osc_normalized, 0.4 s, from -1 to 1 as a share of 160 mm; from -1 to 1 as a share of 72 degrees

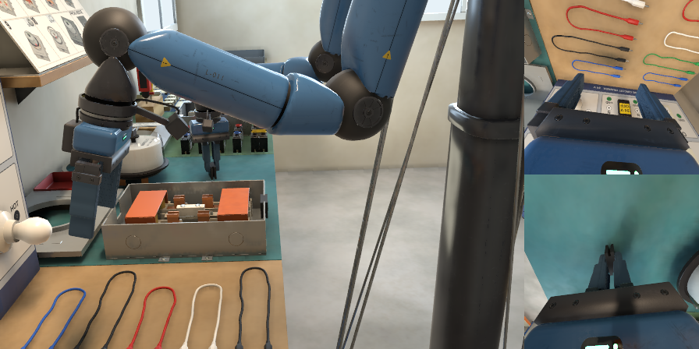R 437 -358 32, 0 0 -100, 97 25 0, 14. L 526 305 203, 24 5 -97, -1 100 5, 94. Base. Camera 303 926 475, 0 -94 -35, -100 1 -3

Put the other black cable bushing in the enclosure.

[0.012, 0.023, 0.089, 0.000, 0.001, -0.007, 0.79, 0.000, 0.000, 0.000, 0.000, 0.000, 0.000, -1.00, 0.000, 0.000, 0.000]
